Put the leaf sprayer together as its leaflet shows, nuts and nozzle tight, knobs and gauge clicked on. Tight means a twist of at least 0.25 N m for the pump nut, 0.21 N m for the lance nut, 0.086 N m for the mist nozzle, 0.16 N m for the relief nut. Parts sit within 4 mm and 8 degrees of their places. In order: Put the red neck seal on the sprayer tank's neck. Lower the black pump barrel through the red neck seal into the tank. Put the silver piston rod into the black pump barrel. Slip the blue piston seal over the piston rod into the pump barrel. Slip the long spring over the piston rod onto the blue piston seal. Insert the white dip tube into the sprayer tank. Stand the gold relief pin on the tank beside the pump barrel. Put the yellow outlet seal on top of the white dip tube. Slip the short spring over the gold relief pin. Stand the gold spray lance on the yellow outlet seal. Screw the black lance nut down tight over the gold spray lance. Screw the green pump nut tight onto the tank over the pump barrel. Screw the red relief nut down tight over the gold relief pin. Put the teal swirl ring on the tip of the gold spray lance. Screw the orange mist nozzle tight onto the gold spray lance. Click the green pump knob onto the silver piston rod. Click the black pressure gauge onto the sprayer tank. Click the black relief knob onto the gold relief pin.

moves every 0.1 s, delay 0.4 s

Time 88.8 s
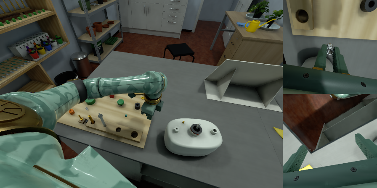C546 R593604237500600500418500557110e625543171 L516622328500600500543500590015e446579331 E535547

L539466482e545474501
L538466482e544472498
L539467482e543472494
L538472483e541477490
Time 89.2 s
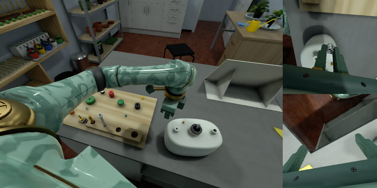C546 R593604237500600500418500557110e625543171 L534607320500600500543500590015e466568336 E535547

L533492485
L526511488
L514519493
L504516498
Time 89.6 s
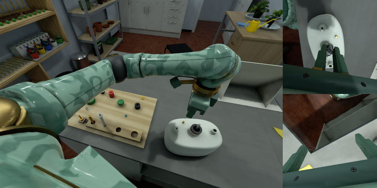C546 R593604237500600500418500557110e625543172 L553592312499600500543500590015e485557333 E535547

L500510500
hold
hold
hold
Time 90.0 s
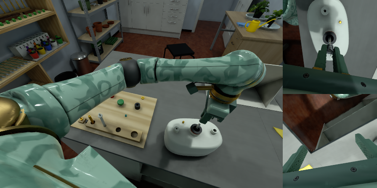C546 R593604237500600500418500557110e625543171 L558599309500600500543500590015e491561329 E535547

L498503500
L498507500
L500509499
L501508499
L501505499
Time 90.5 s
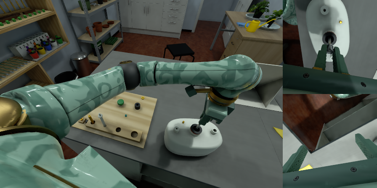C546 R593604237500600500418500557110e625543171 L558600309500600500543500590015e490562328 E535547

hold
hold
hold
L500507500e499509496
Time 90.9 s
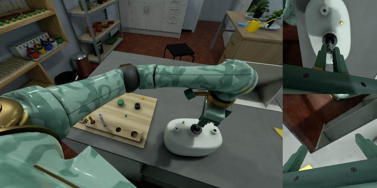C546 R593604237499600500418500557110e625543171 L558604309500600500543500590015e490565327 E535547

L499515500e498516494
L499520500
L499520500
L499516499
L500510499
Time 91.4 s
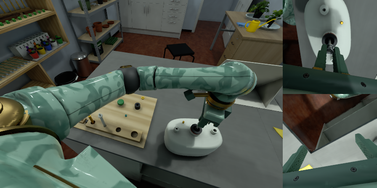C546 R593604237500600500418500557110e625543172 L558606309500600500543501590015e490568326 E535547

L500504500
hold
hold
hold
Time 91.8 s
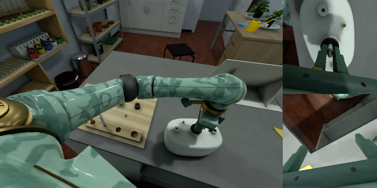C546 R593604237499600500418500557110e625543171 L558614309500600500543500590015e489573324 E535547

L499499500500500500510
L500499500500500500509
L500500499
hold
L499496500
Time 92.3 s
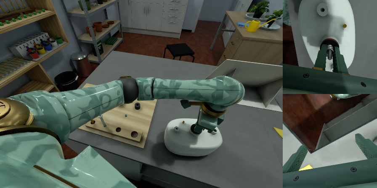C546 R593604237500600500418500557110e625543171 L558614309500600500543500590015e489573324 E535547

L499491500
L500482500
L500472500
L494468503
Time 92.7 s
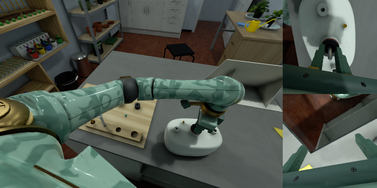C546 R593604237499600500418500557110e625543171 L558614309500600500543500590024e489573324 E535547

L484471507e489480514
L471480513e476488517
L459492518e461496520
L451500521e452501519
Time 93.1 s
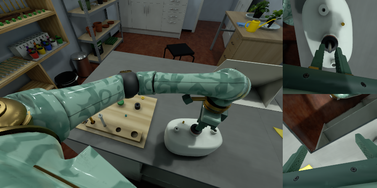C546 R593604237499600500418500557110e625543171 L558605309500600500543500590024e489565328 E535547

L448502520e449502515
L447502518e446501511
L447502517e445501507
L446502515e445501503
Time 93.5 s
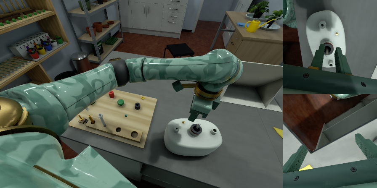C546 R593604237499600500418500557110e625543171 L544598316501600500543500590024e474562336 E535547

L445502514e443500499
L445502512e442498494
L445502510e442496489
L444502508e441494484
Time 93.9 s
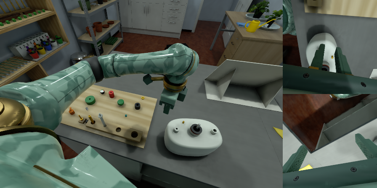C546 R593604237499600500418499557110e625543171 L518599324501600500543499590024e450563339 E535547

L444502507
L444502505
L443502502499500501500
L443503501
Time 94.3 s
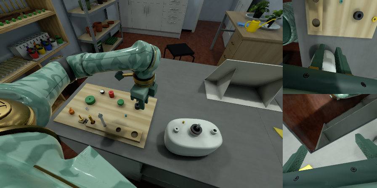C546 R593604237499600500418499557110e625543171 L498599328501600500543499590024e425562335 E535547

L444502499
L452506498
L465514498
L480517499
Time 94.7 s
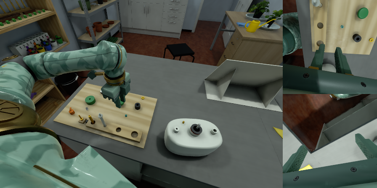C546 R593604237499600500418500557110e625543171 L474600330501600500543500590024e399550322 E535547

L491514499
L497509499
L500504500
hold
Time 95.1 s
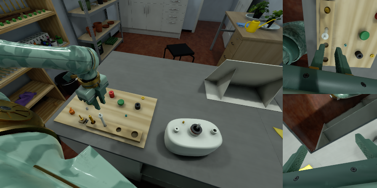C546 R593604237499600500418500557110e625543172 L456605330500600501543499590024e388531311 E535547

hold
hold
L501505495
L501511491
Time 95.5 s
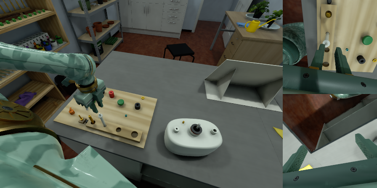C546 R593604237500600500418500557110e625543172 L454608330500600500543500590024e388532311 E535547

L501515493
L500517497
L500515499
L500510500
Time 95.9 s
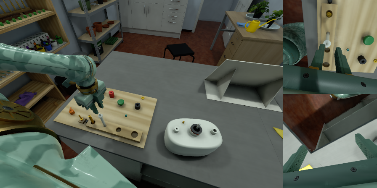C546 R593604237500600500418500557110e625543172 L455611328500600500543500590024e388532311 E535547

hold
hold
hold
L500500500500500500476
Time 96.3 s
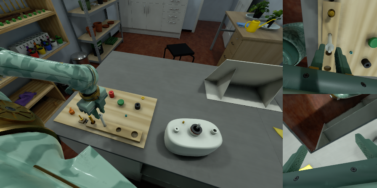C546 R593604237500600500418500557110e625543171 L455617327500600500543500590024e389536313 E535547

hold
hold
hold
L500497500
L500493500
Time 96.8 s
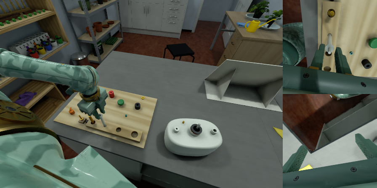C546 R593604237500600500418500557110e625543172 L455617327500600500543500590006e389536313 E535547

L499486499
L499478499
L505473502
L516473505
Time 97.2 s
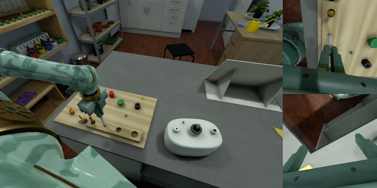C546 R593604237500600500418500557110e625543171 L455616327500600500543500590006e389535312 E535547

L530478509
L542484512
L550487513e548559538
L554488512501500500500
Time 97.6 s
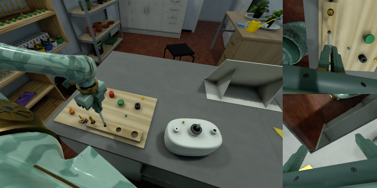C546 R593604237500600500418500557110e625543172 L459604329500600500543500590006e389534313 E535547

L556487510
L555487506
L555487503
L554488501
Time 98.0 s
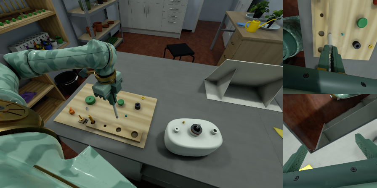C546 R593604237500600500418500557110e625543171 L481598334500600499543501590006e407556327 E535547

L554488499
L554487495e556495510
L553487493501500499500e555495505
L554488490e555492501
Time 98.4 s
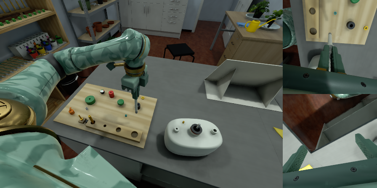C546 R593604237500600500418500557110e625543171 L502594335499600500543501590006e433558338 E535547

L553488487e553489498
L552488485e550484495
L551488483
L551488480
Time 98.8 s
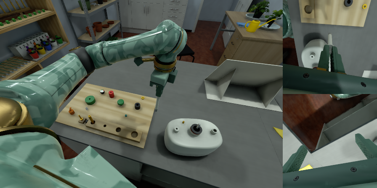C546 R593604237500600500418500557110e625543172 L525588333499600500543500590006e458555341 E535547

L550488477
L549488475
L548488473e546491474
L546488472e544492470
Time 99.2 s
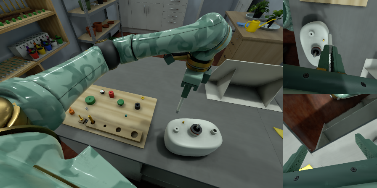C546 R593604237500600500418500557110e625543172 L547583326499600500543500590006e480548337 E535547

L541496474e539498469
L531510478
L519519486
L509520494
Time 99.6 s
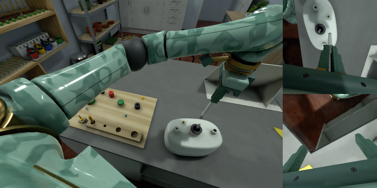C546 R593604237500600500418500557110e625543171 L568577314499600500543500590006e500542326 E535547

L502514499
L499506499
hold
hold
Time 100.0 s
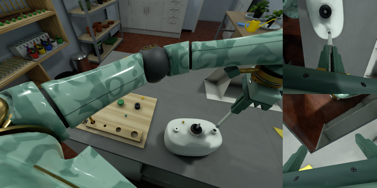C546 R593604237500600500418500557110e625543171 L578583308499600500543500590006e509546318 E535547

L500500500
L499501500
L498504499
L499506499
L500508499
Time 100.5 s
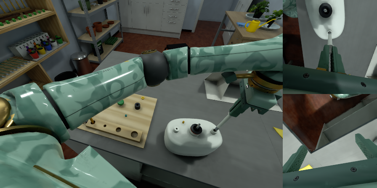C546 R593604237499600500418500557110e625543171 L578585308500600500543500590006e508547318 E535547

L501507499
hold
hold
hold
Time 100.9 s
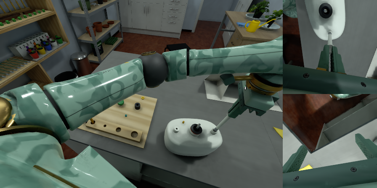C546 R593604237499600500418500557110e625543171 L577588308500600500543500590006e508549318 E535547

L500507500
L500516500
L499525500
L499531500
L499535500
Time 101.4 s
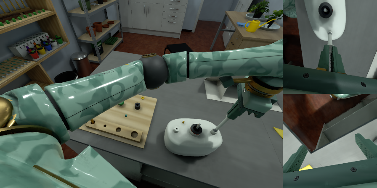C546 R593604237500600500418500557110e625543171 L578589308500600500543500590006e508550317 E535547

L500536499
L500531499500500499500
L499524499
L499517500
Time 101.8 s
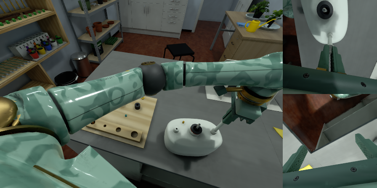C546 R593604237499600500418500557110e625543171 L577601308500600500543500590006e507559316 E535547

L500510500
hold
hold
hold
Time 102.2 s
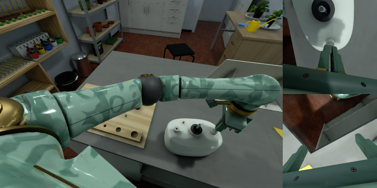C546 R593604237500600500418500557110e625543171 L577614308500600500543500590006e506566314 E535547

L499500500500500500517
hold
hold
hold
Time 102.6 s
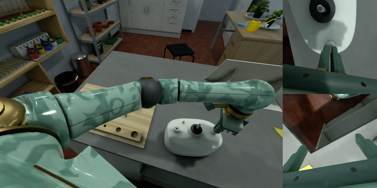C546 R593604237500600500418500557110e625543171 L577615308500600500543500590006e506566314 E535547

L500498500
L500495500
L500492499
L499486500
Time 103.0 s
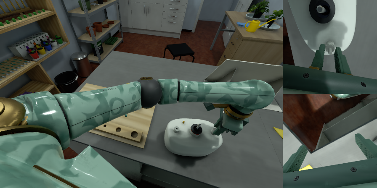C546 R593604237499600500418500557110e625543171 L577616308500600500543500590023e505566314 E535547

L498480501
L490476504
L479475508e485492519
L466479513e473495526
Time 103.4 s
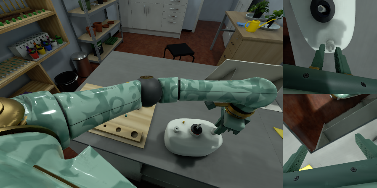C546 R593604237499600500418500557110e625543171 L577612308500600500543500590023e506564315 E535547

L455484517500500501500e463495531
L450494518
L448502518
L449506517
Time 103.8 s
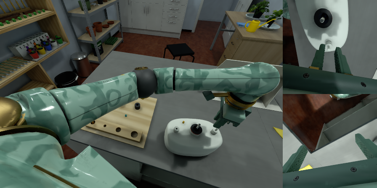C546 R593604237499600500418499557110e624543171 L569602311501600500543499590023e499561323 E535547

L448507516e451508516
L448508515
L448509515499500501500
L447509514
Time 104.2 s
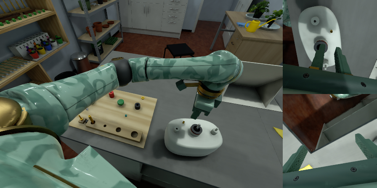C546 R593604237499600500418499557110e625543171 L548601319501600501543499590023e479561335 E535547

L447508514e446505501
L448508512e447505496
L448508512e446502493
L447508511e444499489
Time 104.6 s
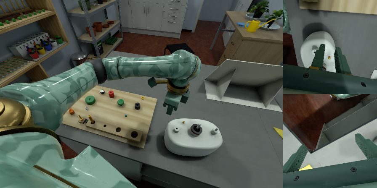C546 R593604237499600500418499557110e625543171 L525605325501600500543499590023e455564339 E535547

L447508510e445496486
L446508510
L447508509
L448508508
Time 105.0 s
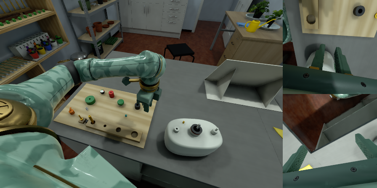C546 R593604237499600500418499557110e625543171 L503608331501600500543499590023e432566336 E535547

L448508507
L447508507499500501500
L447508506
L447508505
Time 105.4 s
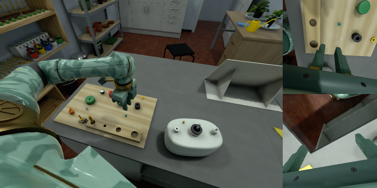C546 R593604237499600500418500557110e625543171 L480611335500600501543499590023e408559327 E535547

L447507504
L448507504
L447507504499499499500
L448507503
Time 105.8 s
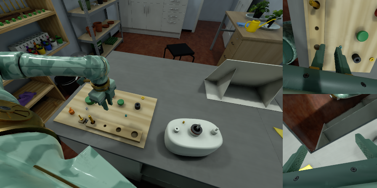C546 R593604237499600500418500557110e625543171 L457615338500600500543500590023e391540315 E535547

L449508502
L460514501e496491489
L474519500
L487517500
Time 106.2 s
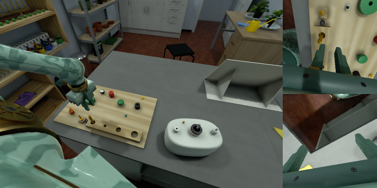C546 R593604237499600500418500557110e625543171 L434618340500600500543500590023e386521305 E535547

L496512499
L500506499
hold
L500500500
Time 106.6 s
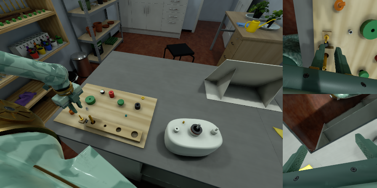C546 R593604237500600500418500557110e625543171 L421625340500600500543500590023e385520302 E535547

hold
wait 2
L500505495
L500510492
L500514493
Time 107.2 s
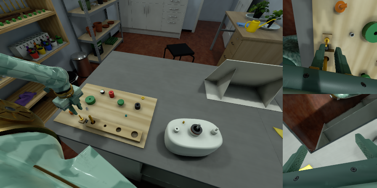C546 R593604237500600500418500557110e625543171 L421627340500600500543500590023e385521303 E535547

L500516497
L500521500
L500525500
L500523500
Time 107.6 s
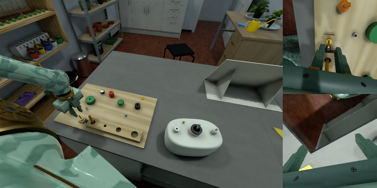C546 R593604237500600500418500557110e625543172 L421631338500600500543500590023e385523304 E535547

L500518500
L499511499
L500506499
hold
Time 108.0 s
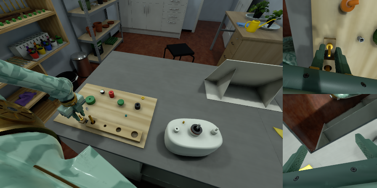C546 R593604237500600500418500557110e625543171 L421641338500600500543500590023e386530308 E535547

hold
hold
L499501500
L499499500
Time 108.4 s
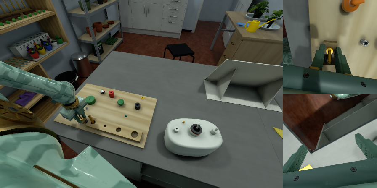C546 R593604237499600500418500557110e625543172 L421644338500600500543500590023e387532309 E535547

hold
L500499500
hold
hold
L500499500500500500477
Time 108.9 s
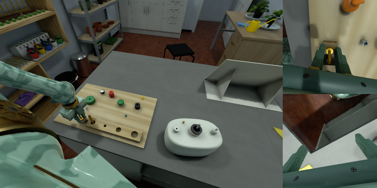C546 R593604237500600500418500557110e625543171 L421643338500600500543500590023e387532308 E535547

hold
hold
hold
L500499500
L500496500
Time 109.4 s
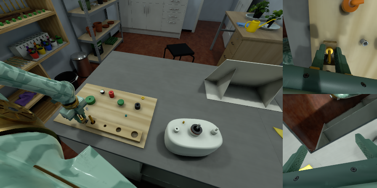C546 R593604237500600500418500557110e625543171 L421643338500600500543500590014e387532309 E535547

L500492500
L500486500
L501481499
L506473499
L512465500
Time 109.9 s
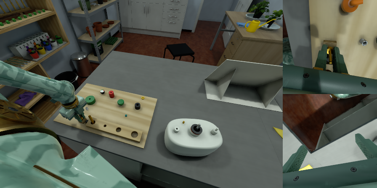C546 R593604237500600500418500557110e625543171 L421641338500600500543500590014e387530308 E535547

L518457500e497482488
L524456499
L535466498500500500500
L547479498
